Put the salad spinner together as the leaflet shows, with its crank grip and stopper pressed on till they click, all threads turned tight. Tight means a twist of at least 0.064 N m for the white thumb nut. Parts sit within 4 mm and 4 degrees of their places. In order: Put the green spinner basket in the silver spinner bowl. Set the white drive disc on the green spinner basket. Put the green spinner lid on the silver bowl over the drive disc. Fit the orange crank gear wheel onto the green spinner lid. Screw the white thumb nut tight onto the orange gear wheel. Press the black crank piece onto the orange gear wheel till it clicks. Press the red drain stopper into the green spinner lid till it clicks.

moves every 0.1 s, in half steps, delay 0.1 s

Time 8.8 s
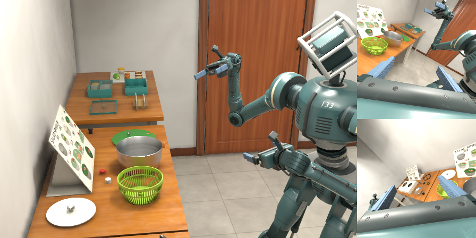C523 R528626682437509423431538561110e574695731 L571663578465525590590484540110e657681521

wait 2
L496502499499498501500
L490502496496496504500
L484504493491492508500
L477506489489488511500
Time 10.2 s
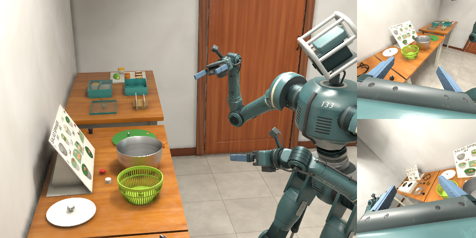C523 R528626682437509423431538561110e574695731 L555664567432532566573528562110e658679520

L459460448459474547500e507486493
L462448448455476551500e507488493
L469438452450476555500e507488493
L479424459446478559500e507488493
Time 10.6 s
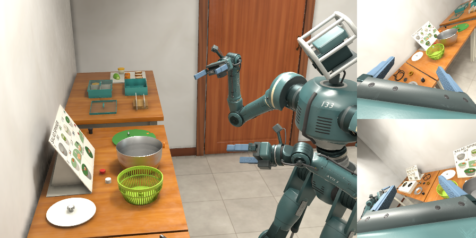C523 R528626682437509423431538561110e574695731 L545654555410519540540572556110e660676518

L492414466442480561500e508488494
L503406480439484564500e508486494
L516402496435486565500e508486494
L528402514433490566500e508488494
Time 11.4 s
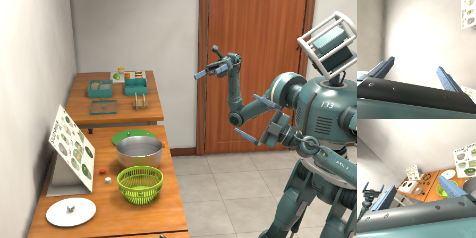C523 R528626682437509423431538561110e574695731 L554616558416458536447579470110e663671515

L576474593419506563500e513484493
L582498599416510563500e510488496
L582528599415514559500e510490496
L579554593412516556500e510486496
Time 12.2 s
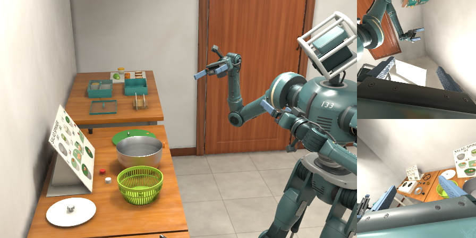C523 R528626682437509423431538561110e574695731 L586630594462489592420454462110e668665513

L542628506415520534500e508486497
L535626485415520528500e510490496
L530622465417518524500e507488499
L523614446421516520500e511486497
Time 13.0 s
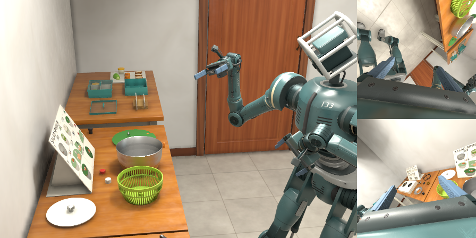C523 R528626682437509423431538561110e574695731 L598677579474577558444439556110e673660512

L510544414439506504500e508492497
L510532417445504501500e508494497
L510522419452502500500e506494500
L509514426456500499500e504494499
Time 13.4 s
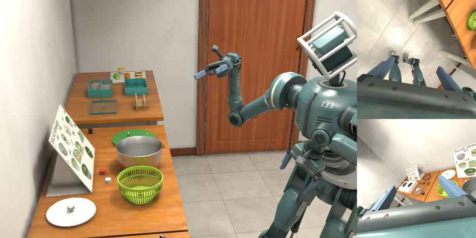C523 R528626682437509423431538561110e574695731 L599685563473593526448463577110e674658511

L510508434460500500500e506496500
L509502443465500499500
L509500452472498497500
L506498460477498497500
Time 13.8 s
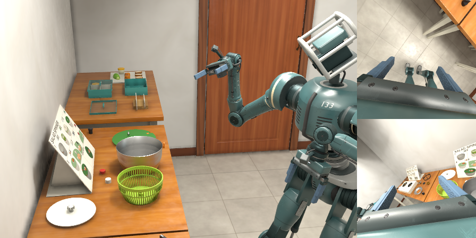C523 R528626682437509423431538561110e574695731 L602687547474597496448490585110e676657511

L506498469483498500500
L504496479489498500500
L503498489493498499500
hold
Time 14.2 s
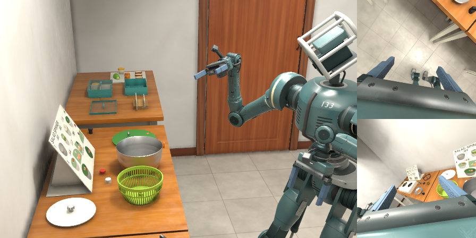C523 R528626682437509423431538561110e574695731 L603686541475596485446499584110e676656511

L500500500
hold
hold
hold
B504498495
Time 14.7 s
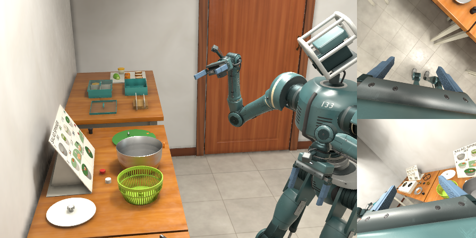C523 R528626682437509423431538561110e574695731 L603686541475596484446500584110e676656511

B512494487
B521488478
B529483469
B536479461
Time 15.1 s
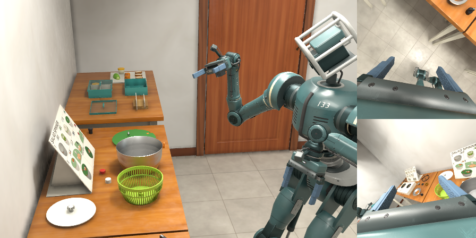C523 R525626686434509425433538564110e572695733 L595686543475596485449500586110e667656510

B542475453
B548471447
B553467442
B556465438
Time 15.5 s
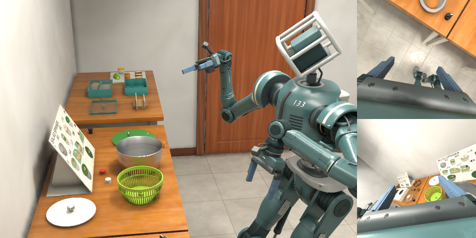C523 R512626704425509434442538572110e565695744 L562687553473596489461500592110e629656511

B558464435
B559463434
B560462433
B559463434
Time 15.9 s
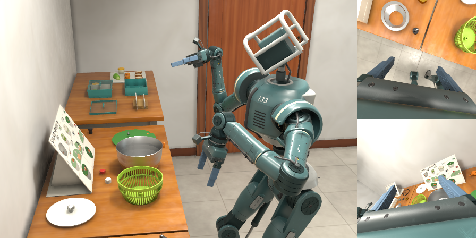C523 R497626732414509450456538582110e557695762 L517687574471596494479500598110e576656521

B556465437
B553467440
B549470445
B544474452
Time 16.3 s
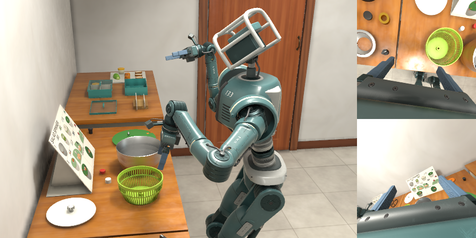C523 R487626763406509467473538588110e552695780 L478687604471596499497500600110e525656540

B538478459
B531482466
B523487475
B514492484
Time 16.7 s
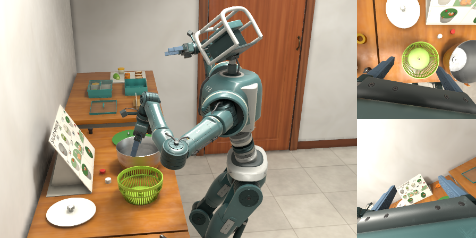C523 R484626784403510479484538591110e551695793 L455687628471596503510500599110e494656558

B506496493
hold
hold
hold
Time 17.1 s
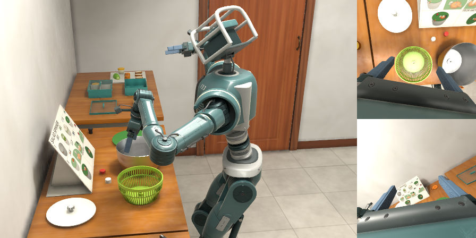C523 R484626789402509482487538591110e551695796 L450687634471596504513500599110e487656563

hold
hold
hold
L506526500500500494489
L513554501499500487466
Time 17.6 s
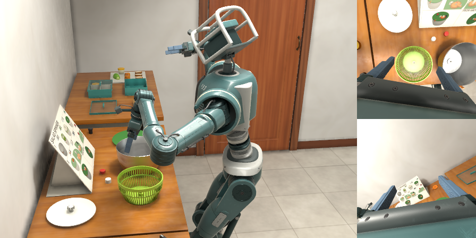C523 R484626789402509482487538591110e551695796 L451686633471596504513500599110e487656563

L521582501497502480500
L527598501497502475460
L528606503497502472466
L525602503496500473469
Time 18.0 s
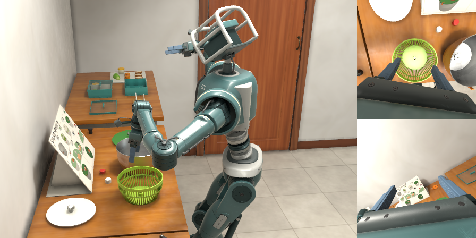C523 R484626789402509482487538591110e551695796 L454699634482598503514500599081e488661563

L518586501497500480500
L511562500499500487500
L504532499
L500510500
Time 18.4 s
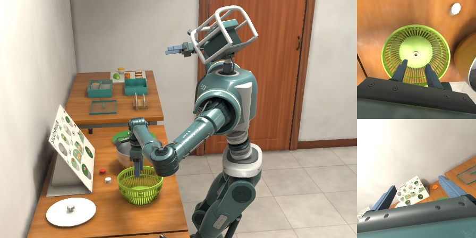C523 R484626789402509482487538591110e551695796 L458720634500600500514500599046e488668565

hold
L500500500
L500502500
L501516499
L501536499
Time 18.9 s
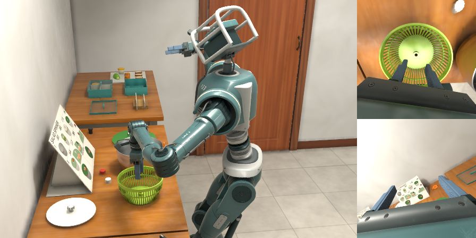C523 R484626789402509482487538591110e551695796 L458722634500600500514500599046e488669565

L503554497
L503566497
L503570497
L504568499
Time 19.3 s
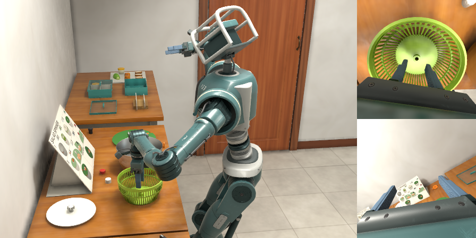C523 R484626789402509482487538591110e551695796 L459734633500600500514500599046e490672565

L501556499e501512504
L501542499499502501500
L500522500
L500508500500500500500
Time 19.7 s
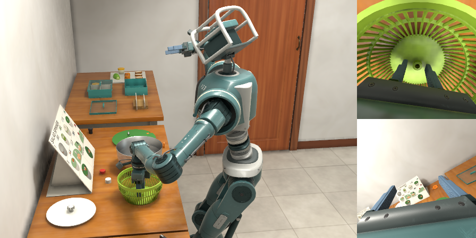C523 R484626789402509482487538591110e551695796 L459745633500600500515500599046e490675567

hold
L500498500500500500460
L500498500500500500460
L500500500500500500460
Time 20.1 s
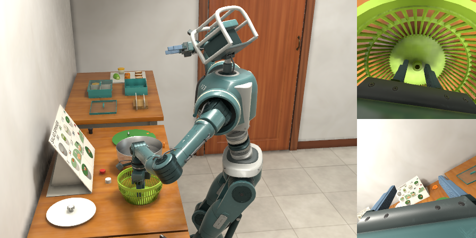C523 R484626789402509482487538591110e551695796 L459745633500600500515500599037e490676567

L500500500500500500467
hold
hold
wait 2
L500478500
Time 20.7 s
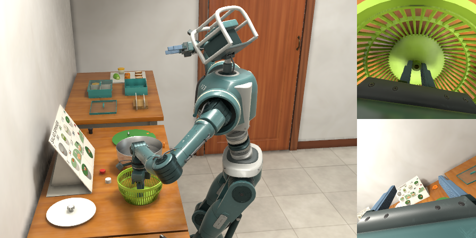C523 R484626789402509482487538591110e551695796 L459745633500600500515500599023e490676567

L499450501500502500500
L499422504500508500500
L500404508500514500500
L499396516500516500500
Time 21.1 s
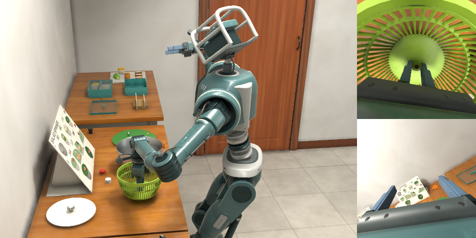C523 R484626789402509482487538591110e551695796 L459736633500600500517500599023e490673566

L497396523500518500500
L496400535499518499500
L494406548500518500500
L493416564500518500500e440476556
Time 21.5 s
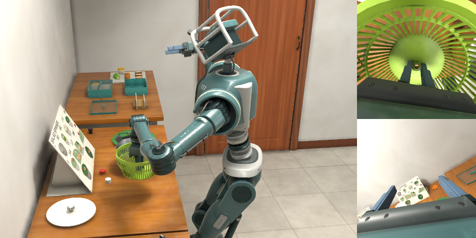C523 R484626789402509482487538591110e551695796 L459717637499600500528500596023e484667568

L491432576500518500500e435462568
L490450589500518500500e435456576
L490468598500516500500e439458589
L490488603500516500500e447478597
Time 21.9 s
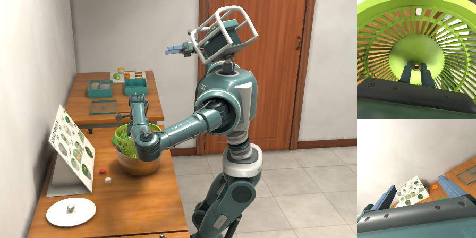C523 R484626789402509482487538591110e551695796 L457700654499600500542500591023e471660582

L488504605500518500500e457494599
L490518603501518501500
L490528600501518501500
L490538595501516501500
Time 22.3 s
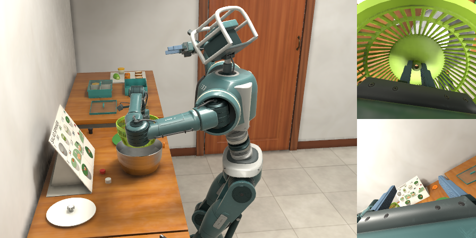C523 R484626789402509482487538591110e551695796 L455700676500600499553501585023e462657603

L489546585503514500500
L493548561503510500500
L497544531
L499528510
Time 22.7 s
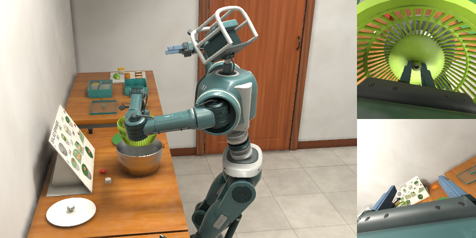C523 R484626789402509482487538591110e551695796 L453708693500600500561500579023e460661619

L499510501500500500500
hold
hold
L500522500
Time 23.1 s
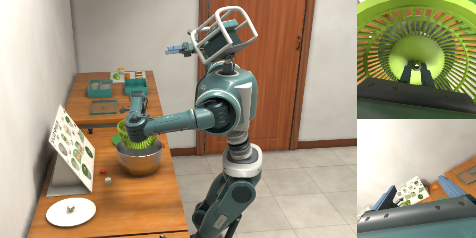C523 R484626789402509482487538591110e551695796 L453712695500600500562500579023e460663621

L500548500
L500574500
L500584500
L501584499
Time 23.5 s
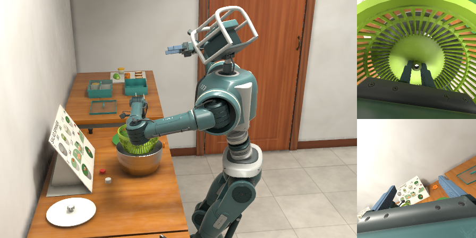C523 R484626789402509482487538591110e551695796 L453721695500600500562500579023e461667621

L500572500
L500554500
L500538500
L499530499
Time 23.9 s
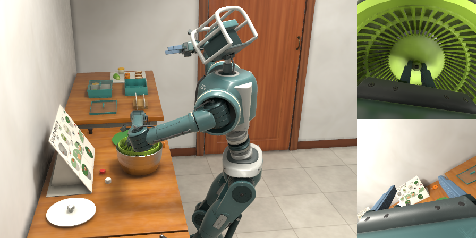C523 R484626789402509482487538591110e551695796 L453737695500600500562500579023e463674621

L500528500
L500518500
hold
hold
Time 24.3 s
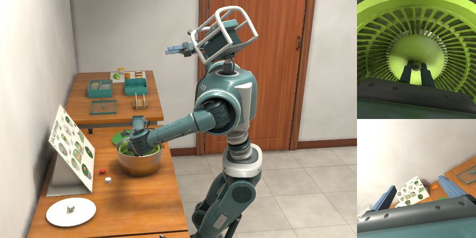C523 R484626789402509482487538591110e551695796 L453742695500600500562500579023e464677622

L500502500500500500516
hold
hold
hold
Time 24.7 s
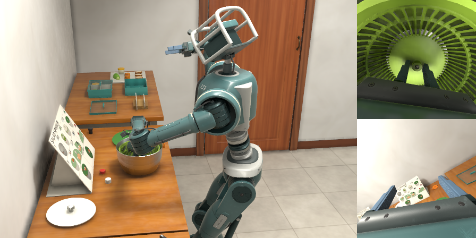C523 R484626789402509482487538591110e551695796 L453742694500600500562500579037e464677622

hold
hold
L500476500
L500450500
L499422499
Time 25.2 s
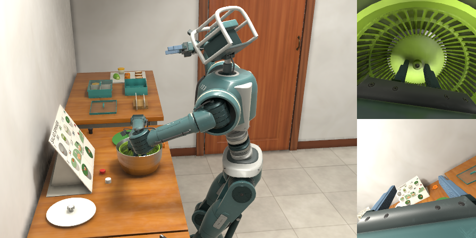C523 R484626789402509482487538591110e551695796 L453739695500600500562500579039e464676621

L501408499
L499398499
L494400492501498501500
L480420463503492503500
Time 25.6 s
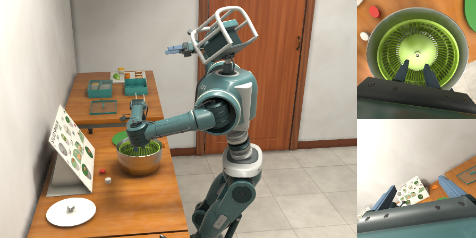C523 R484626789402509482487538591110e551695796 L453719694500600500562500579039e461668620

L465442433503484506503
L452468415504480507500
L449486409506478508500
L449496407506478508500
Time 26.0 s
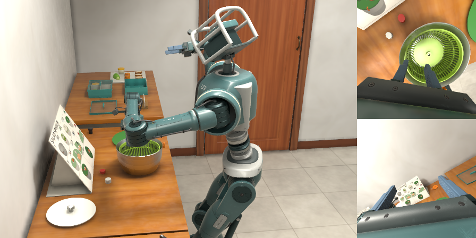C523 R484626789402509482487538591110e551695796 L445709680495600503552500585042e461661608

L449500407504478507503
L448504405503478508500
L448506408504478510500
L449504407504478510500
